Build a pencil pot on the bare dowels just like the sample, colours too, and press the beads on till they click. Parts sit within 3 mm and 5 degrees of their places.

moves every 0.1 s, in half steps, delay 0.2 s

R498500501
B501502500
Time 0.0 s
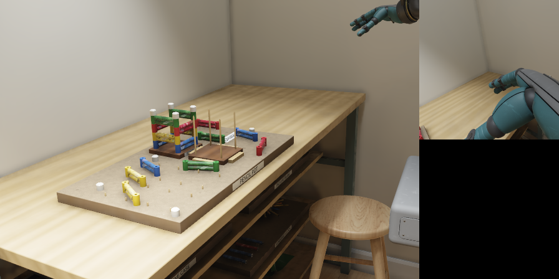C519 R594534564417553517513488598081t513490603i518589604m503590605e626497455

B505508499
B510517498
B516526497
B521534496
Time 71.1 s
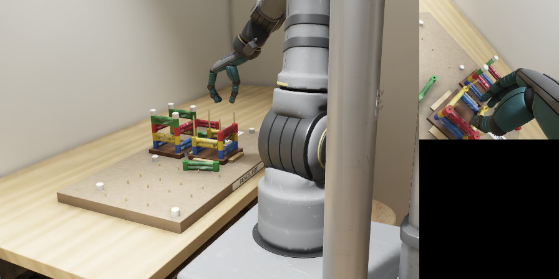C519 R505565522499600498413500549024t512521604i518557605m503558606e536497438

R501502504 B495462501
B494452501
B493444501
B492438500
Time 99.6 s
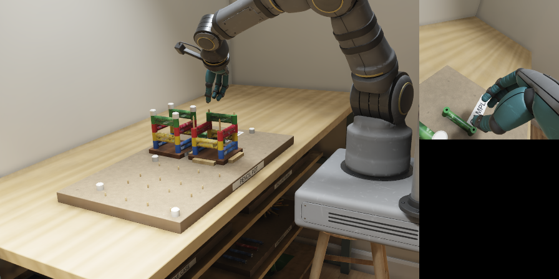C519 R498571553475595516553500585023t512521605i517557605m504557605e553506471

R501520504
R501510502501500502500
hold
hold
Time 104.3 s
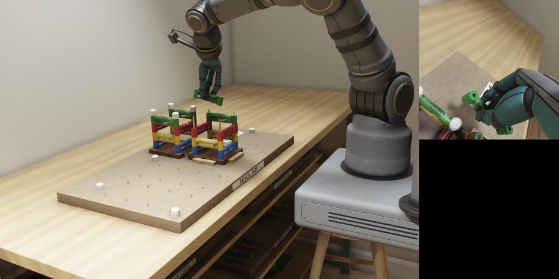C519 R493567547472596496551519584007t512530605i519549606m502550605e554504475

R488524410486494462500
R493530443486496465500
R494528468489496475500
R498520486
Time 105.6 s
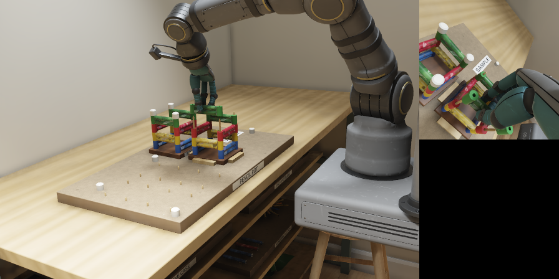C519 R491571523493599488551514585007t512530605i519549606m502550605e551508467

R500504500509504498500
R500504503
R500504503
R501504502
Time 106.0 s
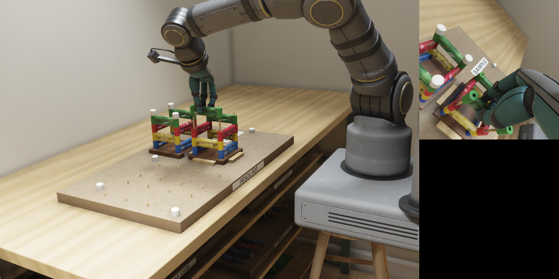C519 R491571523495600495553507584007t512530605i519549606m502550605e550510465

R501506502
R501508502e501498504
R500510503
R500508503
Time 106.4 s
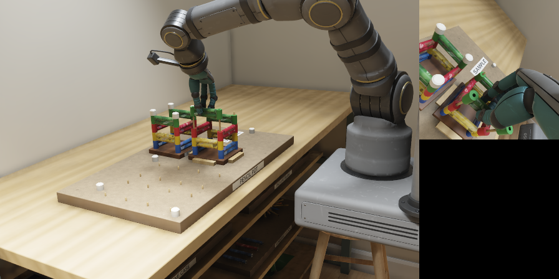C519 R491572523495600495554507584007t512530605i519549606m502550605e550510464

hold
hold
hold
R501514502
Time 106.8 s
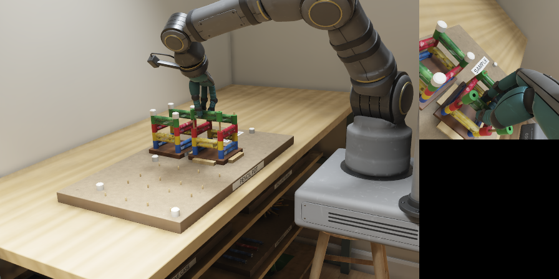C519 R491574523495600495554507584007t512530605i519549606m502550605e550510465

R501530502
R501536502
R500530503
R500518503
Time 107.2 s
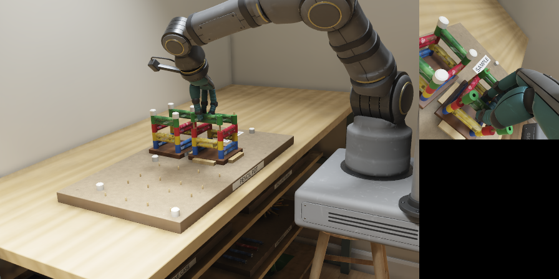C519 R491576523495600495554507584007t512530605i519549606m502550605e549510465

hold
hold
hold
Rt499501500i499500500m501499500
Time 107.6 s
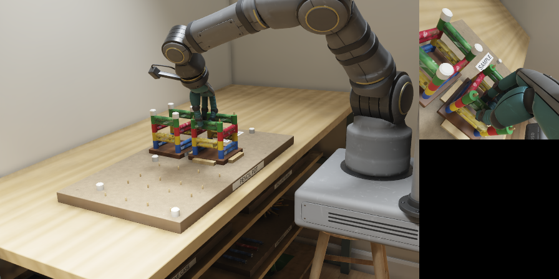C519 R491580523495600495554507584007t512530605i519549606m502550605e548512464

Rt500501500m501500500
Rt500500499i500501500m500501500
Rt500499500m499501500
Ri501502500m499502500
Rt500498500i500502500m500502500
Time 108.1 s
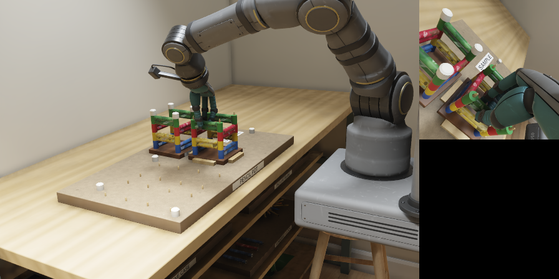C519 R491580523495600495554507584009t512529605i518550607m503551606e548512464

Rt500495500i500507500m500505500
Rt501493500i499508499m501506500
Ri499505499
hold
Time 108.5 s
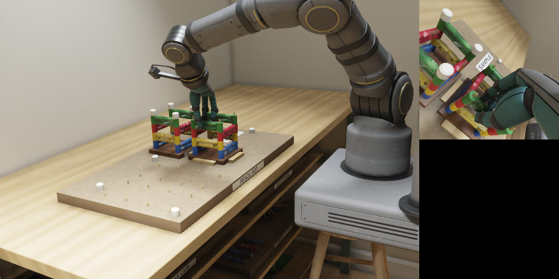C519 R491580523495600495554507584014t511526605i519553607m502553606e548512464

hold
hold
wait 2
R500474500t500499500i500501500m501501500
R504450505501498502500
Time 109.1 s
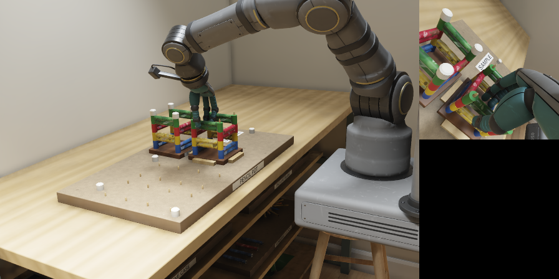C519 R491580523495600495554507584025t512521605i518558606m503558606e548512464

R522442529513496509500e545470500
R547454557528492518500e567464492
R566478583539488524500
R575494596539486524500
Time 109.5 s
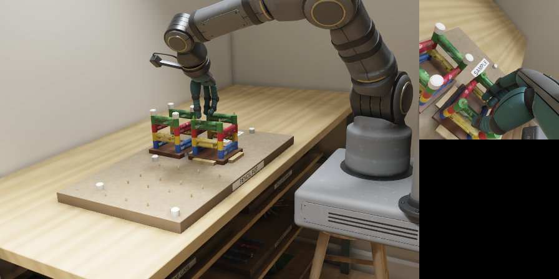C519 R492574524494600497553506585026t512520605i518559606m504559606e551510464

R579508604535486520500
R582512607530488516500
R582518607525488510500
R580520608521488506500
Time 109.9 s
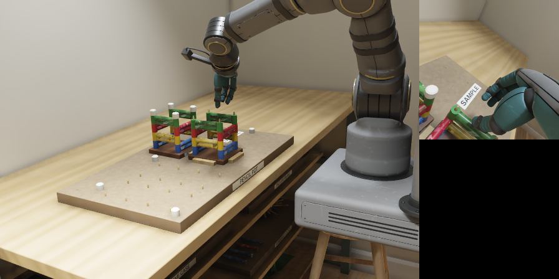C519 R505571542478596519545492589027t512520605i518559606m504559606e562505461

R577524608517488498500
R573528603515488495500
R560530585511490491500
R546528563508492491500
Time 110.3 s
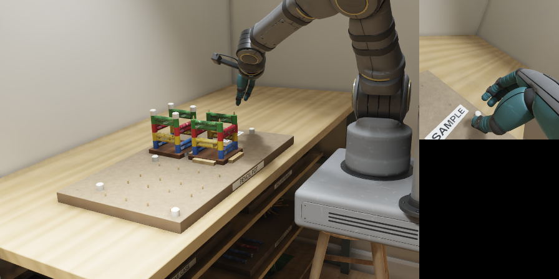C519 R517574558474592528540484590027t512520605i518559606m504559606e562505461

R528524539506494492500
R515518521
R505512509
hold
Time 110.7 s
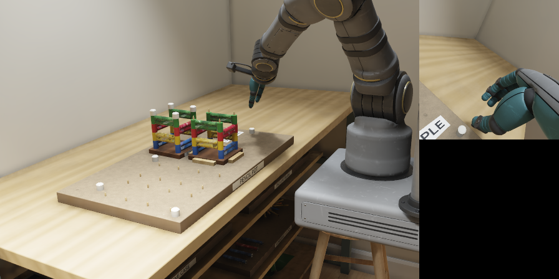C519 R526579570477592531534477591027t512520605i518559606m504559606e555506466

R500502503
hold
hold
R497506505491500492500
R495516510480500486500
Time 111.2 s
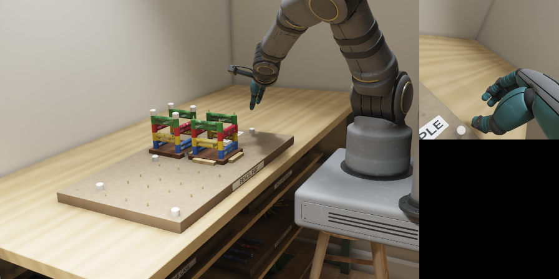C519 R526581571477592532533477591027t512520605i518559606m504559606e553507466

R490536516466500476500
R487552522460500472500
R486564520460500472500
R489570518465500475500
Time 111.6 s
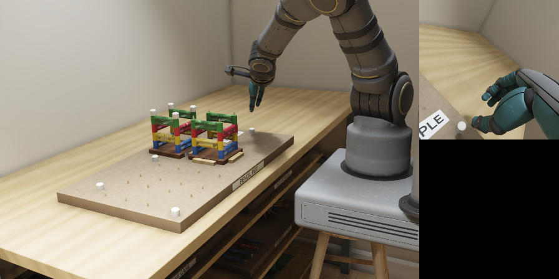C519 R526583572484596523532483593027t512520605i518559606m504559606e554504473

R492564509476498484500
R497552505
R498534501
R501522502
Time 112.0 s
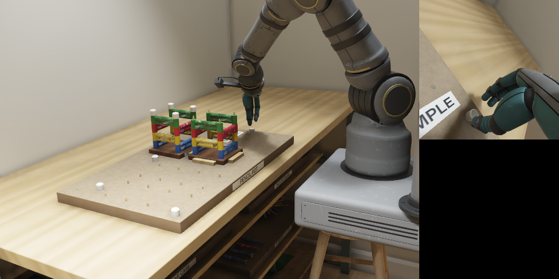C519 R525595574499600502531498595027t512520605i518559606m504559606e549505489

hold
R501506502
hold
hold
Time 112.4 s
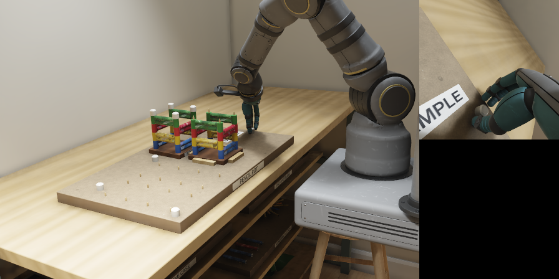C519 R524600574500600500530500595027t512520605i518559606m504559606e546507490

hold
Rt501506500i500497500m500497500
Rm499497501
Rt501506499
Ri500498500m500497500
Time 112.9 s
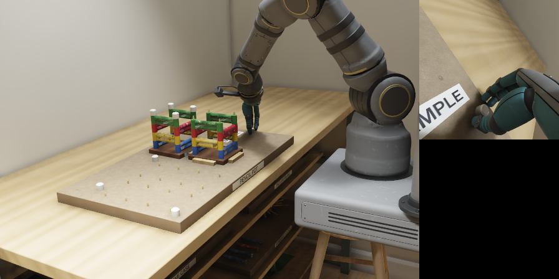C519 R524600574500600500530500595025t512521605i518558606m504559606e546507490

Ri500498500m500496499
Rt500501500i500498500m500496499
Ri500498500m500496499
Ri500497500
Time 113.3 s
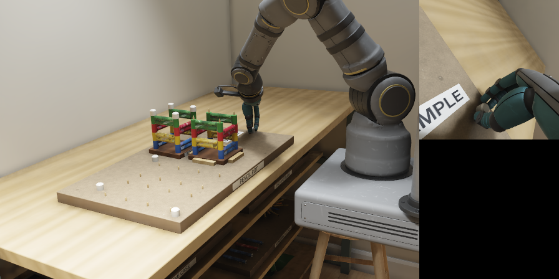C519 R524600574500600500530500595016t513527604i518555606m503555606e546507490

Ri500497500
Ri500497500m500498500
Rt500501500m500497499
Rt500502500i500497499m501496499
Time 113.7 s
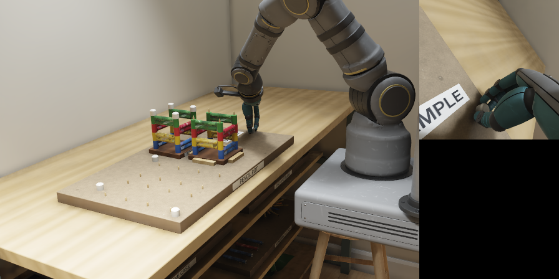C519 R524600574500600500530500595013t513527604i518553606m503551605e546507490

Rt500503500i500497499
R500496500t500504500i500497499
R499474498t500505499i500497499e521486500
R498450494503500503500t500506499m499499500e540474492
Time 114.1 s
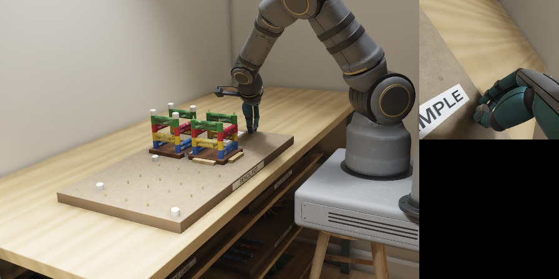C519 R524600574500600500530500595011t513526605i518550605m504549605e546507490

R494426481513498512500i500497499m499500499
R493418464527496522500t499505498m499501499
R488428447533494529500e576474413
R485440436533494532500e565490401
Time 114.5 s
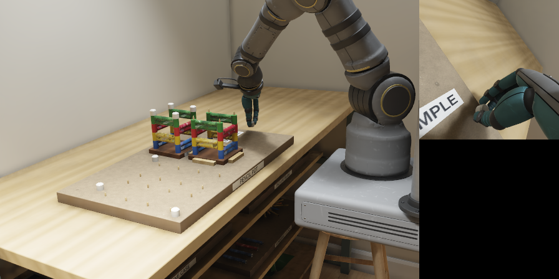C519 R524595573499600501530499595010t513527605i518550605m504549605e551503489

R481448429530492532500e555508389
R476444415526490527500e557520379
R470442401520490520500e570522392
R462446392505488506500e584510435
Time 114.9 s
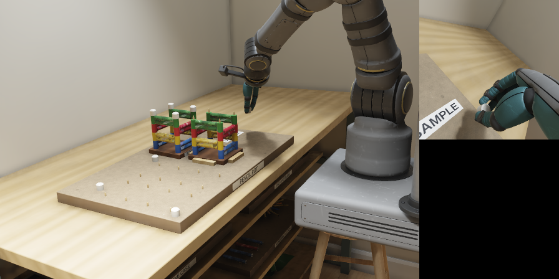C519 R521582564480596521528485595010t512528604i518550605m503551605e563501473

R460456392491488489500e584490491
R459468403475488471500e563470549
R465480419466490461500e531462582
R473492444465492459500
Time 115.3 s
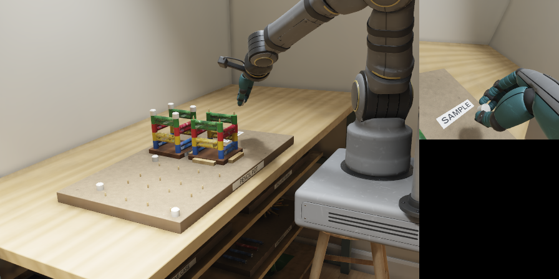C519 R515572546472592526523480595010t512528604i518550605m503551605e576503459

R480498465469494464500
R487502479478494474500
R492502488486496483500
R495506494492498491500
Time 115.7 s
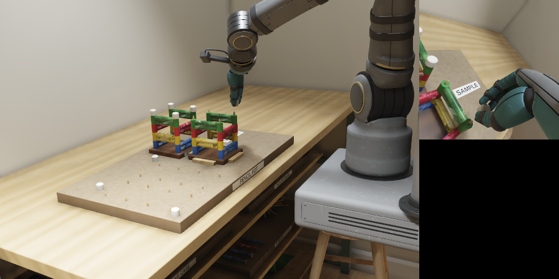C519 R511570535490599509516493598010t512528604i518550605m503551605e579497472

R497506497
hold
hold
hold
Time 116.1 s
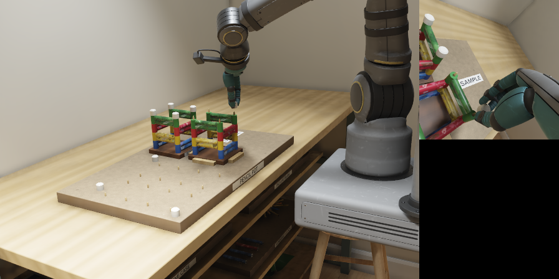C519 R510571532500600500514500599010t512528604i518550605m503551605e577496479

R501508504490500506500
R502514506482500513500
R502514506482500513500
R501510504
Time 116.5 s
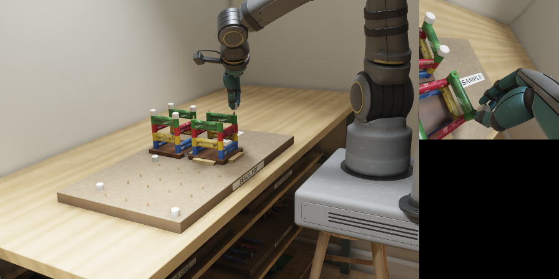C519 R510571532499600499514501599010t512528604i518550605m503551605e577496479

R501506502
R501508502
R501508502
R498508501
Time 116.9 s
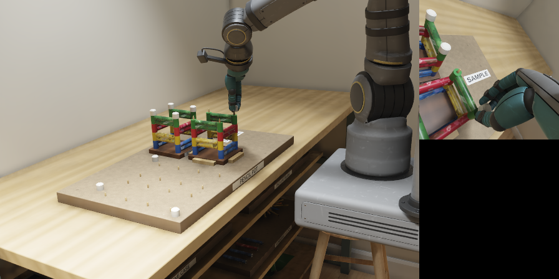C519 R510573532493599491513509599009t512529604i518549605m503551605e578496478

hold
hold
R501500502
hold
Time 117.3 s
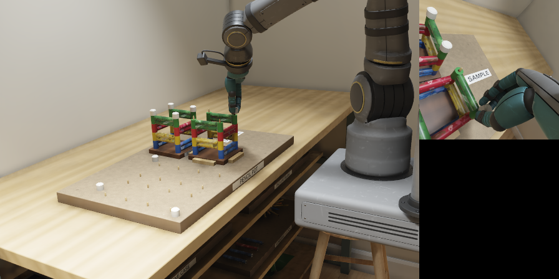C519 R510575532493599491513509599009t512529604i518548605m503552605e578496479

hold
R500494503
R500490503
R500486503
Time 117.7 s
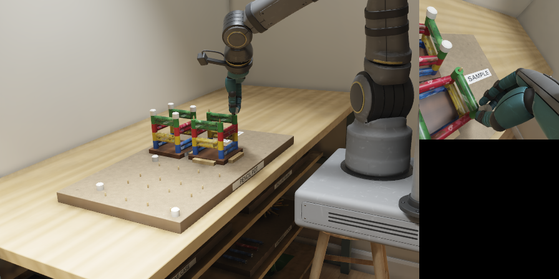C519 R510575532493599491513509599009t512529604i518548605m503552605e578496479

R501488502t500499501i500503501m501498501
Rt500497501i499504501m501497500
Rt500497501i499504501m501497500
Ri499501500m501497499
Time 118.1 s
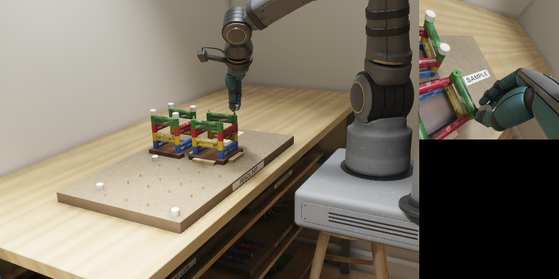C519 R510573532494599491513509599010t512528605i518549605m503552606e578496478

R498500501i500499500m501497499
Rt501503499m500498499
R498500501502500499500
R497502503508500488500
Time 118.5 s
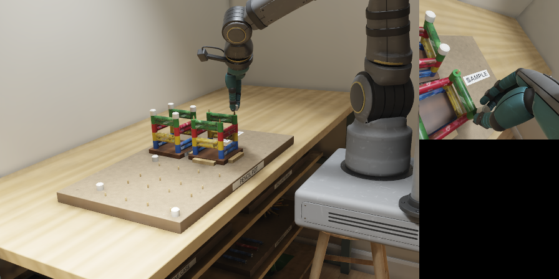C519 R510572532494599491513509599013t512525605i517551606m504549605e578496478

R494500502516500478500
R494500502517500480500
R495500504
hold
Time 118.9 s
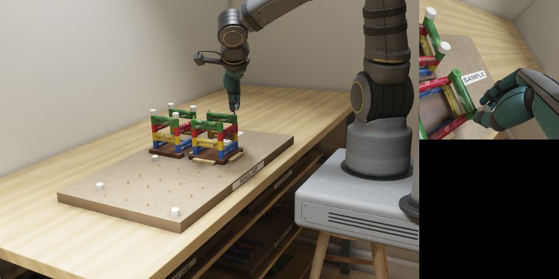C519 R510573532499600495514505599011t513526605i517551606m504549605e577495481

R500504503
R500506500
R500508500
R500508500
